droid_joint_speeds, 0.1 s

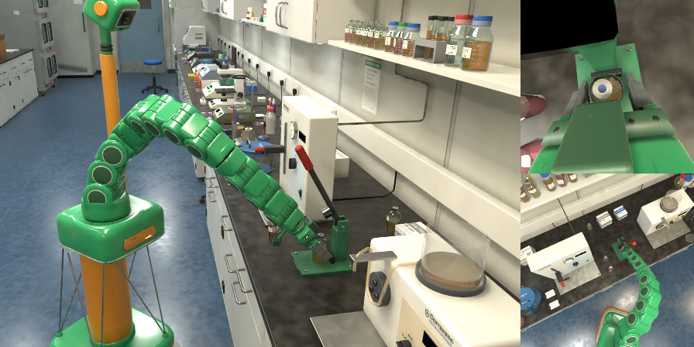R joints -32 15 25 22 12 4 -72, 803 238 50, 48 48 -74, 71 -71 1, 68. Camera 1360 -994 810, -51 79 -35, 84 55 2

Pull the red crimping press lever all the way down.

[0.09, -0.02, -0.04, 0.03, -0.01, -0.01, 0.03, 0.28]
